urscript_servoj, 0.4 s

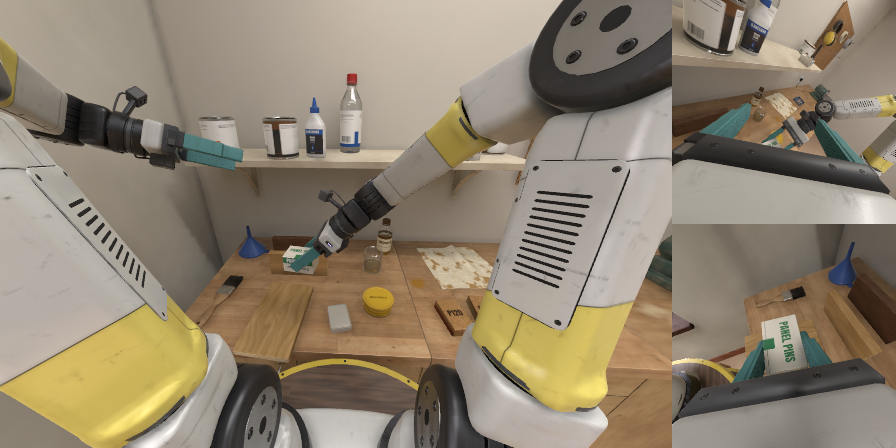R joints 11 8 34 131 52 32 77, 438 124 210, 11 70 -71, 99 -15 0, 54. L joints -6 -8 -47 105 55 94 93, 441 257 464, 45 -83 -34, -77 -55 33, 110. Camera -45 6 562, 89 5 -45, 5 -100 0
servoj([0.1967, 0.1464, 0.5942, 2.2813, 0.9054, 0.5664, 1.3487]) # right
rq_move(129) # right
servoj([-0.1021, -0.1340, -0.8265, 1.8242, 0.9668, 1.6427, 1.6170]) # left
rq_move(0) # left

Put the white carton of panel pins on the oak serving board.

servoj([0.1094, 0.4097, 0.6775, 2.3142, 1.0019, 0.3579, 1.1127]) # right
rq_move(137) # right
servoj([-0.1021, -0.1336, -0.8270, 1.8239, 0.9669, 1.6442, 1.6166]) # left
